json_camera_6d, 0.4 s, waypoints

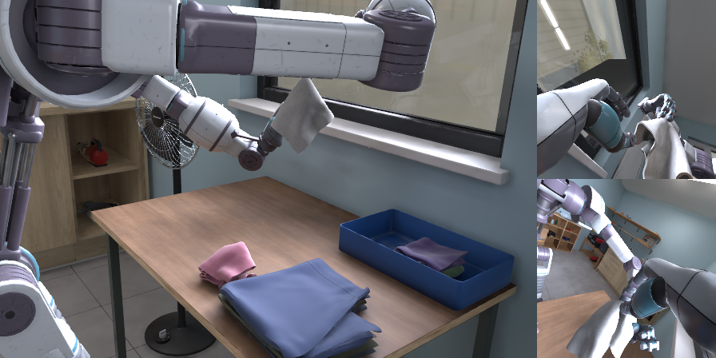R 98 -274 1308, -41 82 39, -86 -49 13, 0, tips 21 49 155, 31 69 156, 5 65 156. L 87 -193 1456, 41 -4 -91, -52 81 -27, 37, tips 21 -29 153, 30 -87 155, 6 -87 154. Base. Camera 619, 2 -95 -31
{"right": {"position": [0.098, -0.274, 1.308], "rotation": [-0.301, 0.285, -0.910, -0.859, -0.495, 0.130], "gripper": 0.000, "thumb": [0.021, 0.049, 0.155], "index": [0.031, 0.069, 0.156], "middle": [0.005, 0.065, 0.156]}, "left": {"position": [0.087, -0.193, 1.456], "rotation": [-0.749, -0.583, -0.316, -0.520, 0.812, -0.266], "gripper": 0.037, "thumb": [0.021, -0.029, 0.153], "index": [0.030, -0.087, 0.155], "middle": [0.006, -0.087, 0.154]}, "base": [0.000, 0.000, 0.000]}

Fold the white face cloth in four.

{"right": {"position": [0.098, -0.275, 1.308], "rotation": [-0.302, 0.284, -0.910, -0.860, -0.493, 0.131], "gripper": 0.000, "thumb": [0.022, 0.060, 0.151], "index": [0.030, 0.061, 0.153], "middle": [0.006, 0.060, 0.154]}, "left": {"position": [0.087, -0.193, 1.456], "rotation": [-0.749, -0.582, -0.315, -0.520, 0.812, -0.266], "gripper": 0.037, "thumb": [0.022, -0.029, 0.153], "index": [0.030, -0.087, 0.155], "middle": [0.006, -0.087, 0.154]}, "base": [0.000, 0.000, 0.000]}
